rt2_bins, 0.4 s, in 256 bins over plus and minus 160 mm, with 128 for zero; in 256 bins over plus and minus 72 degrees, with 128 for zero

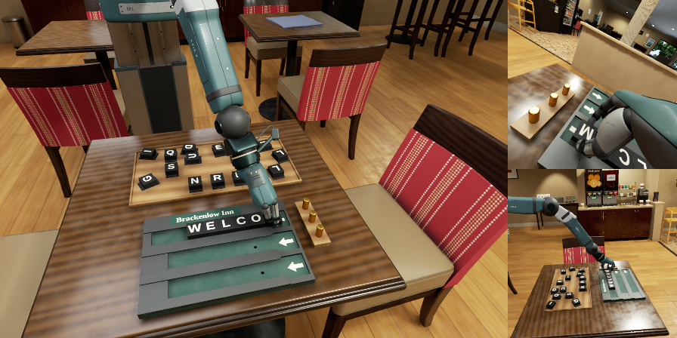R 725 205 793, 1 27 -96, 100 -9 -2, 22, tips 16 20 125, 15 68 126, 7 44 64. Camera 1182 -1 1328, -74 25 -62, 32 95 1

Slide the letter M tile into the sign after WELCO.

0 125 103 128 124 129 128 238 128 128 128 128 128 128 128 128 128
